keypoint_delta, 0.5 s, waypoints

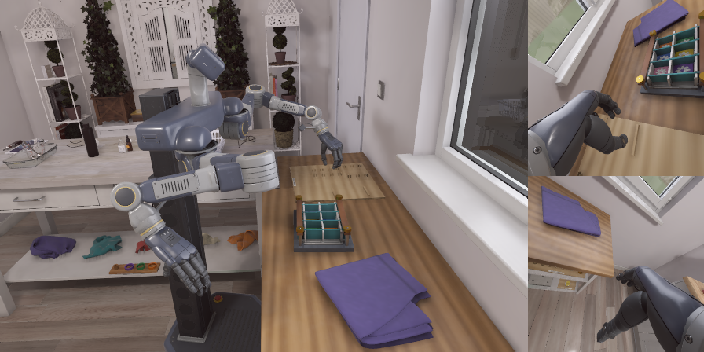R -217 552 686, 0 100 0, 90 0 -43, 96, tips 15 -12 123, 21 106 124, 4 106 125, -13 107 122, -28 104 102. L 259 589 1458, 0 100 0, -64 0 77, 40, tips 15 -19 125, 24 -75 125, 7 -75 125, -10 -40 66, -21 -39 60. Base. Camera 755, -2 40 92, 100 5 0

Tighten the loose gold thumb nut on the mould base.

R500500500500500500500501500 L500503501497499503503499496t500501500i500500500m500499500r500500500l500500499 B500500500
